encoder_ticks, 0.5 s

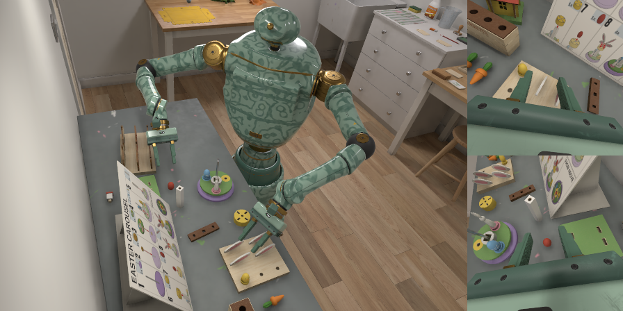R joints 49 67 -48 119 -128 50 -6, 531 -235 128, 58 49 -65, 64 -77 0, 48. L joints 93 36 -101 78 -131 30 32, 719 161 111, 71 -35 -61, -43 -90 0, 46. Torso joints 280. Base. Camera 1319 253 1023, -71 -21 -68, -36 93 10
2602,2810,1496,3405,594,2620,1981,48,3107,2453,893,2932,553,2395,2411,46,280,0,0,2048

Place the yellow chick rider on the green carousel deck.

2602,2810,1496,3405,594,2620,1981,48,3068,2371,921,2736,555,2391,2422,46,280,0,0,2048
